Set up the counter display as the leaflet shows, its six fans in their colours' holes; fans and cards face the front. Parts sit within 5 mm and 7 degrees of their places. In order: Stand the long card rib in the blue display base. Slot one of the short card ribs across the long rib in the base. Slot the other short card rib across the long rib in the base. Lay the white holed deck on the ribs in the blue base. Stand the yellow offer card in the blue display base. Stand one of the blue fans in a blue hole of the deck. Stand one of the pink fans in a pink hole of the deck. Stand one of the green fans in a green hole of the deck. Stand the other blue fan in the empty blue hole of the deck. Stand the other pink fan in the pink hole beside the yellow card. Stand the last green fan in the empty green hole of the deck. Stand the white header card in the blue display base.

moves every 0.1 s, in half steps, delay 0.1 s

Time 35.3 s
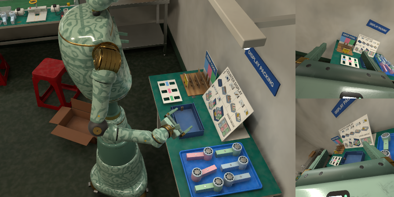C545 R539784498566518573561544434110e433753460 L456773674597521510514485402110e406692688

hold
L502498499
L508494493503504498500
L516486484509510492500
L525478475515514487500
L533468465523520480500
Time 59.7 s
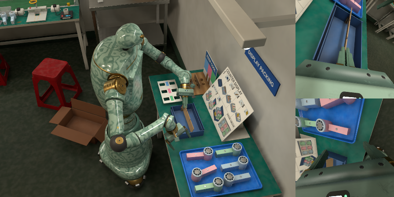C545 R540842499542591499420536452110e453791464 L553854579496562421405473484002e514823683

L497500499505500484500
L496500500505500476500
L493502499505500476500
L493504499502500478500
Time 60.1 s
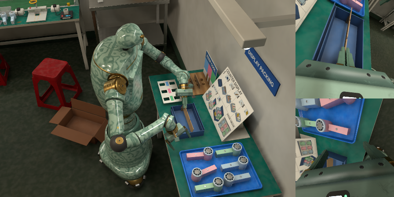C545 R540842499542591499420536453110e453791464 L552855579504564424403485483002e514823684

L493504499501500481500
L496500500500500488500
hold
hold
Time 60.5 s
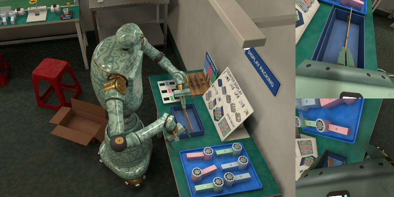C545 R540842499542591499420537452110e453791464 L551855579512564424401499483002e511824685

L498516501
L498530501
L497532499
L499530498502500499500
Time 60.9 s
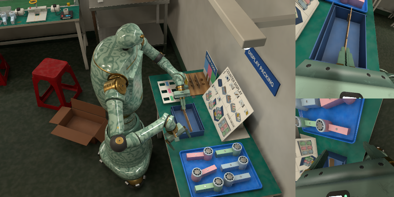C545 R540842499542591499420536452110e453791464 L551859579512564424401499483002e510825685

L500518500
L499506503
hold
hold
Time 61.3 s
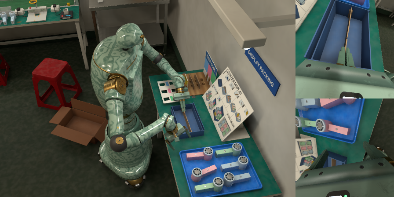C545 R540842499542591499420536453110e453791464 L551863579513564424401499483002e509826684

L500500500501500502512
hold
hold
hold
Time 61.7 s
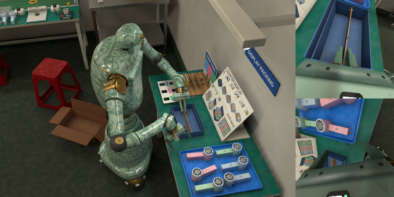C545 R540842499542591499420536453110e453791464 L551863579512564424401499483014e509826684

L498474505
L498448513
L497436523502500499500
L498434533
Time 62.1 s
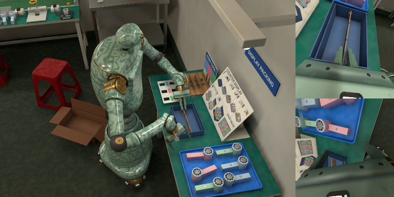C545 R540842499542591499420537452110e453791464 L551858581512565425401499483014e510824686

L506450556507500501500
L512474583514500504503
L516488597518502504500
L517494603518502504500
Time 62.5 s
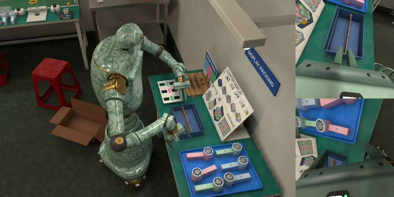C545 R540842499542591499420537453110e453791464 L552847593512569429402499482017e512816697

L517496603518500504500
L517496603518500504504
L517496603518502504500
L519496602520502503500
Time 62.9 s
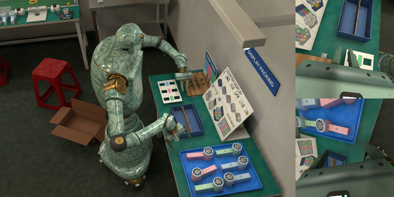C545 R540842499542591499420537453110e453791464 L556846616510579439401499483021e510803710

L520496604520500503500
L517496603518500504503
L516496601518500504500
L518496600520500503500
